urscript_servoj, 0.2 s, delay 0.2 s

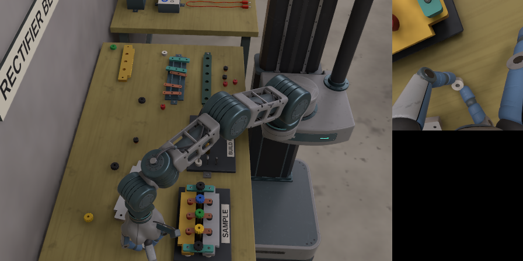R joints 26 20 61 50 0 69 21, 572 -455 17, 0 0 -100, 39 -92 0, 18, tips 0 -18 157, 124 0 139, 0 19 157, -123 0 139. Torso joints 587. Base. Camera 1127 -303 1122, -67 -2 -75, -5 100 1
servoj([0.4567, 0.3552, 1.0598, 0.8701, -0.0030, 1.2115, 0.3621])
rq_move(226)
set_thumb([0.000, -0.018, 0.157])
set_index([0.124, 0.000, 0.139])
set_middle([0.000, 0.019, 0.157])
set_ring([-0.123, 0.000, 0.139])
set_torso([0.587])
set_base([0.000, 0.000, 0.0000])

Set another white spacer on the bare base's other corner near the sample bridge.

servoj([0.4275, 0.3964, 0.9646, 0.9602, 0.0045, 1.2132, 0.3301])
rq_move(252)
set_thumb([0.000, -0.009, 0.152])
set_index([0.112, 0.000, 0.147])
set_middle([0.000, 0.005, 0.149])
set_ring([-0.112, 0.000, 0.148])
set_base([0.000, 0.000, -0.0005])
